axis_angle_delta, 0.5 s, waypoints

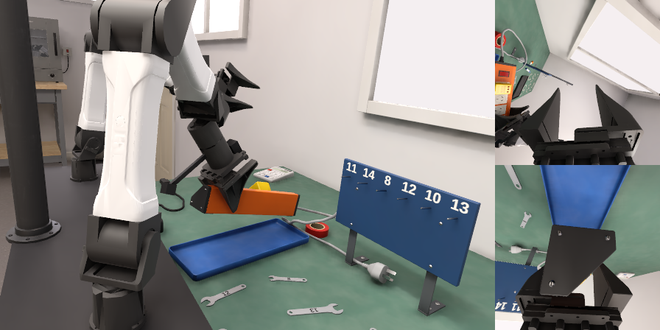R 325 -45 122, 53 5 -85, -16 99 -4, 58. L 535 237 332, 51 -86 2, 47 30 83, 65. Camera 11 -703 424, 47 84 -28, 88 -47 6

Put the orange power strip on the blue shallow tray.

right position: -3.2 -0.9 0.4; rotation: 0.99 0.11 0.12 2.2; gripper: 4.7
left position: 0.0 0.0 0.0; rotation: -0.23 0.32 -0.92 0.1
